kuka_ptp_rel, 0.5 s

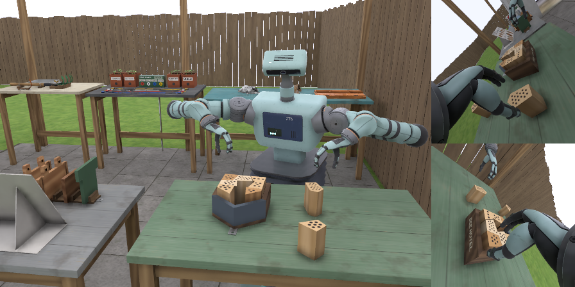R joints 74 77 -45 120 119 -57 7, 478 -120 1017, 10 24 -97, 38 89 26, 52, tips 13 7 104, 18 72 105, 3 71 105. L joints 11 85 19 130 120 -67 16, 421 265 999, 12 -19 -97, -69 69 -22, 63, tips 12 -2 105, 18 -77 105, 3 -77 105. Torso joints 177. Base. Camera 1733 525 1491, -84 -46 -30, -47 88 -2

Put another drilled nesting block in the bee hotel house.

R: PTP_REL {A1 1.10, A2 0.64, A3 -1.22, A4 0.17, A5 0.35, A6 0.83, A7 -0.37}
R: GRIP(53.2)
L: PTP_REL {A1 31.78, A2 5.79, A3 -35.35, A4 -3.28, A5 2.88, A6 2.44, A7 -3.72}
L: GRIP(63.2)
